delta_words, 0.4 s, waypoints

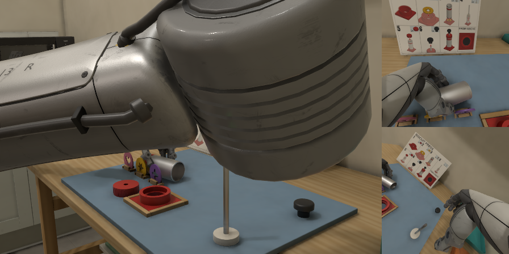R 67 90 609, 0 100 -1, 71 1 71, 84, tips 10 1 133, 25 101 135, 7 101 135, -11 102 132. L -85 314 965, 27 82 -51, -67 -22 -71, 48, tips 13 -19 134, 25 -81 135, 6 -83 135, -11 -81 132. Camera 365, 0 23 97, 100 2 0

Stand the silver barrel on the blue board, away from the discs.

R right 0 close 1t500500500i500500500m500500500r500500500 L right 0 tipaway 0 close 18t501478496i499514498m500508499r500504499
